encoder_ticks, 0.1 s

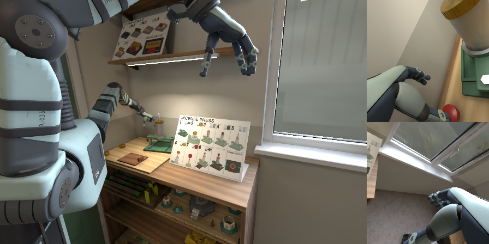R joints 169 11 35 62 74 -57 -52, 473 -208 511, 0 0 -100, 100 0 0, 81, tips 13 -10 103, 18 89 104, 3 90 105, -11 90 102. L joints 157 51 -74 66 -50 -28 -27, 318 708 148, 0 0 -100, -97 -25 0, 69, tips 12 2 105, 20 -81 105, 5 -80 105, -8 -33 56. Torso joints 664. Base. Camera 297 -560 507, 21 94 -26, 97 -23 -5
3976,2173,2447,2751,2885,1404,1459,81,13,-10,103,18,89,104,3,90,105,-11,90,102,3838,2628,1206,2804,1478,1726,1746,69,12,2,105,20,-81,105,5,-80,105,-8,-33,56,664,0,0,2048

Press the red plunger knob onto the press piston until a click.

3975,2174,2446,2752,2885,1405,1458,81,13,-10,103,18,89,104,3,90,105,-11,90,102,3837,2770,1246,2640,1464,1656,1711,69,12,2,104,20,-81,105,5,-80,105,-8,-34,55,664,0,0,2048
